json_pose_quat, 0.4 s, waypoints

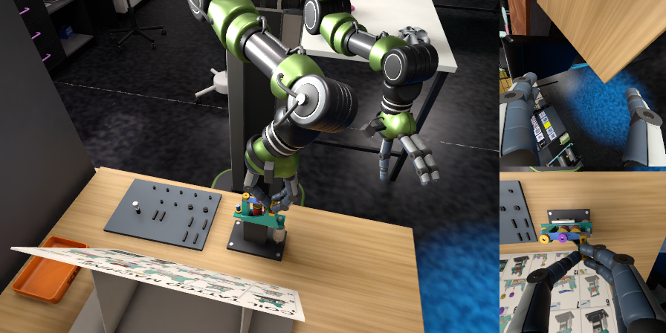R 566 134 1040, 1 6 -100, -3 100 6, 0, tips 0 -10 145, 12 5 145, -12 8 146. L 412 404 1009, 61 33 -72, -63 -34 -70, 126, tips 0 75 145, 12 -74 147, -12 -74 147. Base. Camera 952 165 1533, -68 -13 -72, -20 98 1
{"right": {"position": [0.566, 0.134, 1.040], "rotation": [0.004, -0.015, 0.999, 0.032], "gripper": 0.000, "thumb": [0.000, -0.010, 0.145], "index": [0.012, 0.005, 0.145], "middle": [-0.012, 0.008, 0.146]}, "left": {"position": [0.412, 0.404, 1.009], "rotation": [0.323, -0.797, 0.474, -0.191], "gripper": 0.126, "thumb": [0.000, 0.075, 0.145], "index": [0.012, -0.074, 0.147], "middle": [-0.012, -0.074, 0.147]}, "base": [0.000, 0.000, 0.000]}

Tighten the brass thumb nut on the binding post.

{"right": {"position": [0.566, 0.134, 1.043], "rotation": [0.000, 0.053, 0.998, 0.024], "gripper": 0.006, "thumb": [0.000, -0.014, 0.144], "index": [0.012, 0.009, 0.144], "middle": [-0.012, 0.012, 0.146]}, "left": {"position": [0.413, 0.404, 1.008]}}
